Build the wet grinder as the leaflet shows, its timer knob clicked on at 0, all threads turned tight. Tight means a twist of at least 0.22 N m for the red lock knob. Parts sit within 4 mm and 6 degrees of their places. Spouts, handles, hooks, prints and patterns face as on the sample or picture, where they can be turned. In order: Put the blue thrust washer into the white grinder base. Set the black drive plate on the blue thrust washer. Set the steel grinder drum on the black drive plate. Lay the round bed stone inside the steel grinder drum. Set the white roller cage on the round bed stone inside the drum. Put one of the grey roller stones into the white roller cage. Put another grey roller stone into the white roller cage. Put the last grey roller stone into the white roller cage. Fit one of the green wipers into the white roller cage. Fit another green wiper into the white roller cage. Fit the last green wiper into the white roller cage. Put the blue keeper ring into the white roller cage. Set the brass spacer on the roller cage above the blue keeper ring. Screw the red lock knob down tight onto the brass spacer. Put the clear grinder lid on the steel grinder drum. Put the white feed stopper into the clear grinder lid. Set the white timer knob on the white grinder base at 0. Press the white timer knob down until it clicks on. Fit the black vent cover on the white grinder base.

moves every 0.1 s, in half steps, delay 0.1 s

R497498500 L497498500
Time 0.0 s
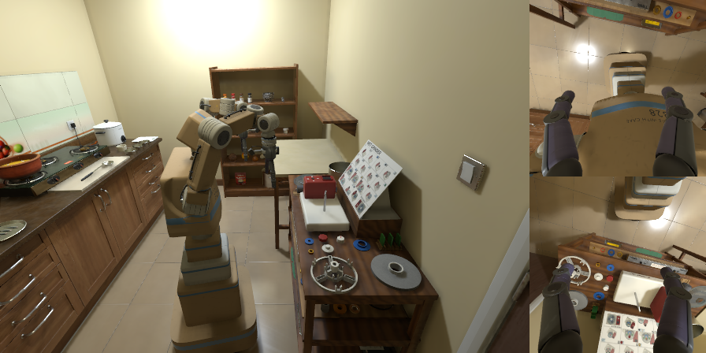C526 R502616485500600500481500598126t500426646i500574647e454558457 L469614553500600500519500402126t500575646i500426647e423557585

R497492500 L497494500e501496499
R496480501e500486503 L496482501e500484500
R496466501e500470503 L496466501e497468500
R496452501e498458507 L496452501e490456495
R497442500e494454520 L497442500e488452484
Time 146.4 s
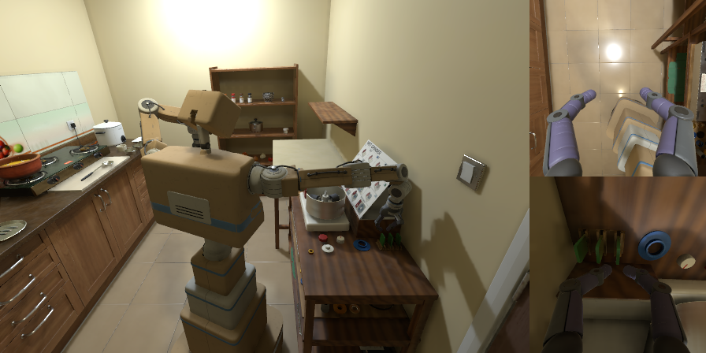C526 R630682475500598521400500501020t500481646i500518647e578599444 L405636589500594534600500501065t500541646i500459646e356553551

R493540498
R494530500
R496518498
R497506500
hold
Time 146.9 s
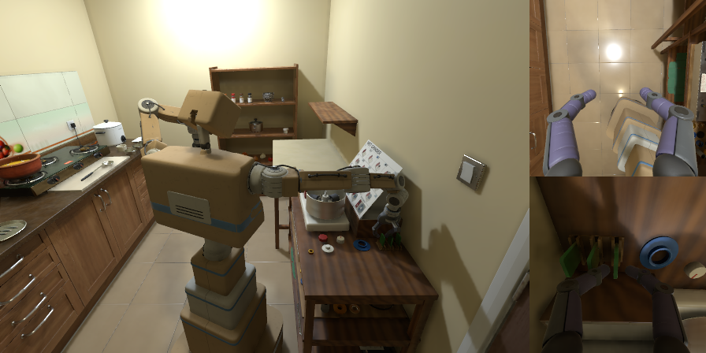C526 R630690475500598521400500502023t500480646i500519647e578603445 L405636589500594534600500501065t500541646i500459646e356553551

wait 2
Rt500504500i500495500
hold
Rt500504500i500495500
Rt500504500i500495500
Rt500504500i500495500
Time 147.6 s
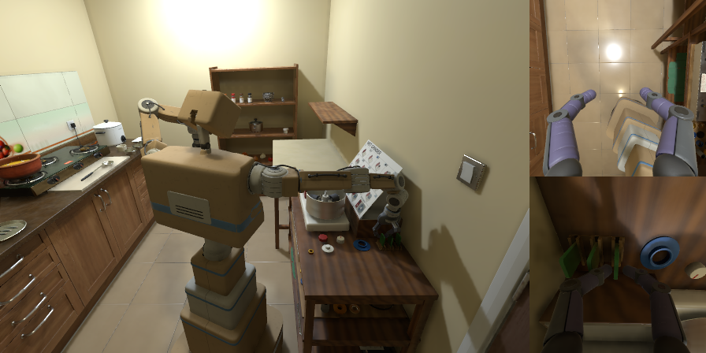C526 R630690475500598521400500502013t500484646i500514647e578603445 L405636589500594534600500501065t500541646i500459646e356553551

Rt500504500i500495500
Rt500504500i500495500
Rt500504500i500494500
Rt500501500i500498499
Rt500510495i500483491
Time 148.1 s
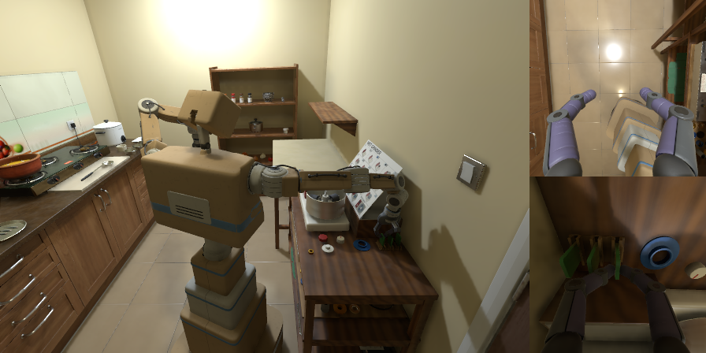C526 R630690475500598521400500502003t500489646i500509648e578603445 L405636589500594534600500501065t500541646i500459646e356553551

Rt500521488i500469480
R496496498t500528482i500461471
Rt500526483i500462472
Rt500526484
Rt500525485
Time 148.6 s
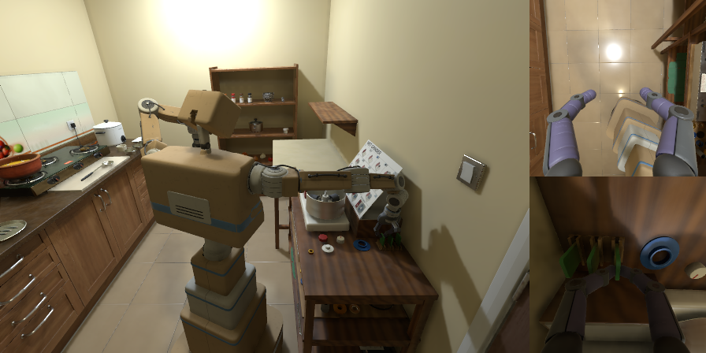C526 R630690475500598521400500502000t500492644i500507646e578603445 L405636589500594534600500501065t500541646i500459646e356553551

hold
hold
R496482498
R496468498
R493456498
R483450499499500501500
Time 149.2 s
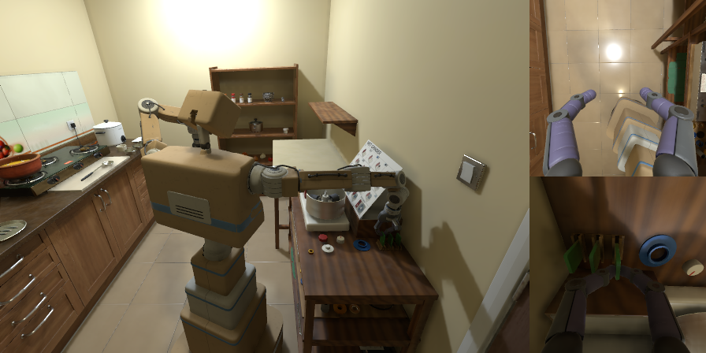C526 R629685475500598521400500502000t500492644i500507646e578600443 L405636589500594534600500501065t500541646i500459646e356553551

R457444504497500508500
R430444507497500517500
R410450512496500523500
R399456520495500527500
R397462530493500528500e498476504
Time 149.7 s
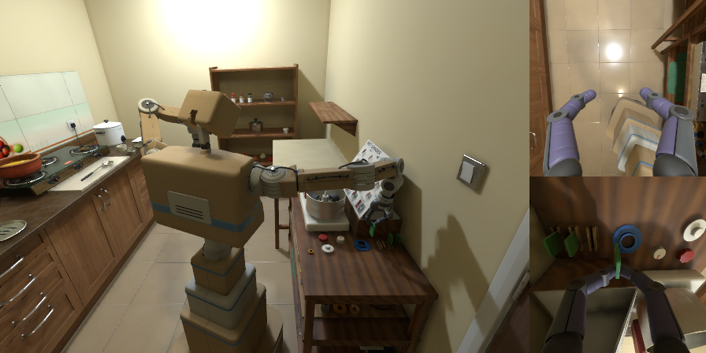C526 R612672477487597518401486502000t500492644i500507646e578594436 L405636589500594534600500501065t500541646i500459646e356553551

R400466539495500524500e497474508
R405462548498500515500e497480500
R420456555e498484504
R455440561502500493500e496470520
R492424565503500483500e493452534
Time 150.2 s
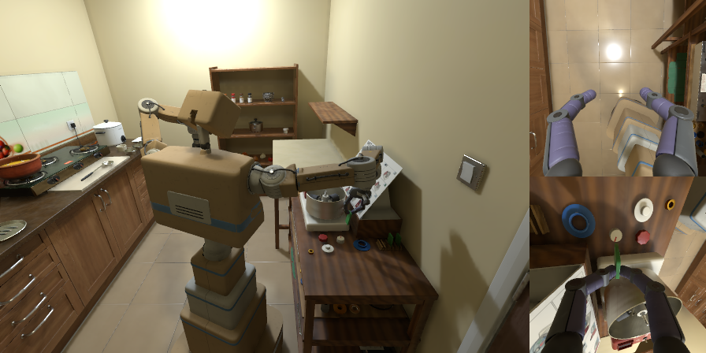C526 R592662490479596516402478503000t500492644i500507646e577587436 L405636589500594534600500501065t500541646i500459646e356553551

R523422566505500476500e489442543
R539426565507500475500e487444556
R543432567505500479500
R540442564503500483500
R532458552503500489500
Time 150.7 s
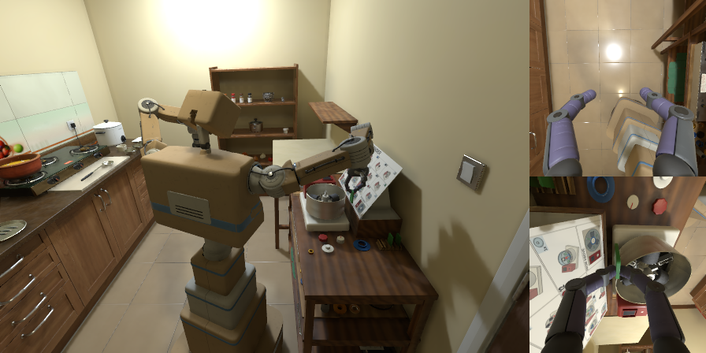C526 R602644508497598520400497502000t500492644i500507646e573574450 L405636589500594534600500501065t500541646i500459646e356553551

R520472536502500493500
R508484517
R501494504
R499498499501500499500
hold
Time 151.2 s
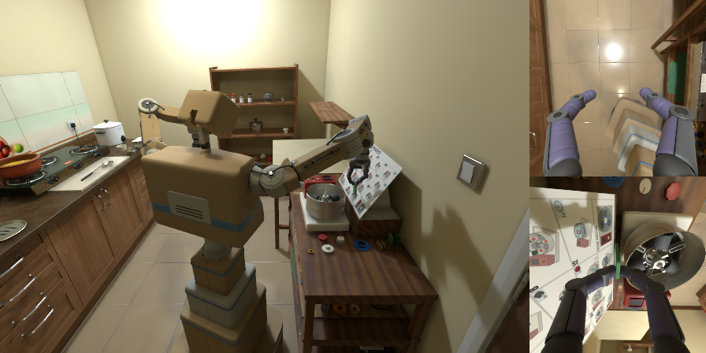C526 R605641513500598521400500502000t500492644i500507646e571572457 L405636589500594534600500501065t500541646i500459646e356553551

hold
R496496498
hold
R496492498 L499494499e501506510
R497480497e500492511 L499480499e495512521
R497462497e500478511 L496464498e493510528
